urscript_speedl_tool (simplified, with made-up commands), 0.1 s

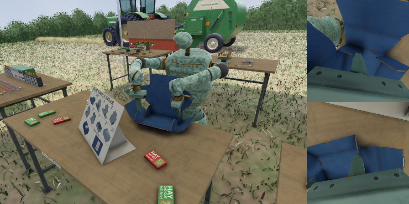R -113 509 1011, 2 99 -16, -88 10 46, 0. L 140 542 973, 9 98 16, -45 18 -87, 0. Base. Camera 623, -2 42 91, 100 4 0

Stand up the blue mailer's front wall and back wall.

right: speedl(in_tool([0.000, 0.000, 0.017, 0.00, 0.02, -0.01]), a=5)
right: rq_move(255)
left: speedl(in_tool([0.000, 0.000, 0.000, 0.00, 0.00, 0.00]), a=5)
left: rq_move(255)
set_base([0.000, 0.000, 0.00])
